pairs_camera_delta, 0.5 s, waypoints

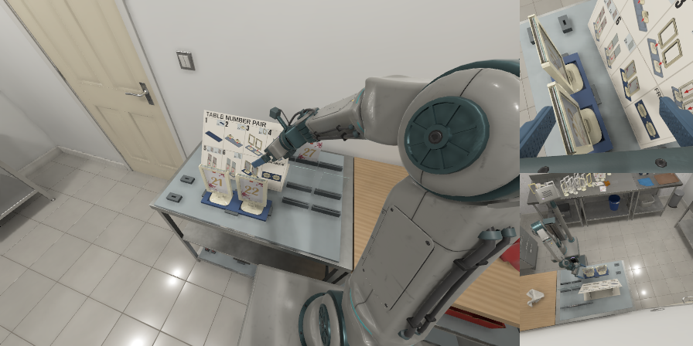R 20 -66 668, -51 24 82, 57 -61 54, 110. Base. Camera 747, 0 -66 -75

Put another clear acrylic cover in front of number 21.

position x=+50 y=-18 z=+58 rotation rx=+2.7 ry=+18.4 rz=+25.0 | base forward=+0 left=+0 turn_left=+0.0
